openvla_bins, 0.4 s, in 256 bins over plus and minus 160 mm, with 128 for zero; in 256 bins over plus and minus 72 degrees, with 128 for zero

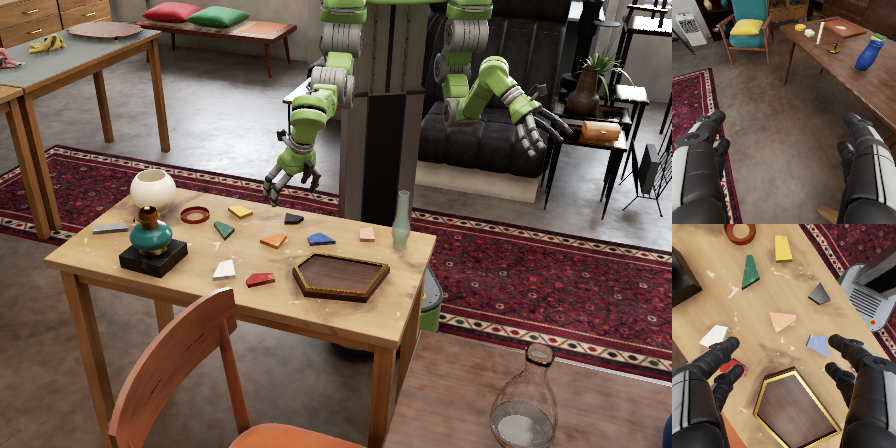R -118 -85 1589, -23 66 72, 78 -32 54, 99, tips 19 -57 147, 18 58 147, -18 58 147, -18 -58 147. L 585 -222 1696, 57 80 -19, -70 36 -61, 126, tips 18 74 147, 18 -74 147, -18 -74 147, -18 74 147. Base. Camera 1713, 2 -86 -51

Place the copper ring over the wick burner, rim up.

74 129 171 147 110 136 201 128 128 128 128 128 128 128 128 128 128 128 128 128 128 128 128 128 128 255 128 128 128 128 128 128 128 128 128 128 128 128 128 128 128
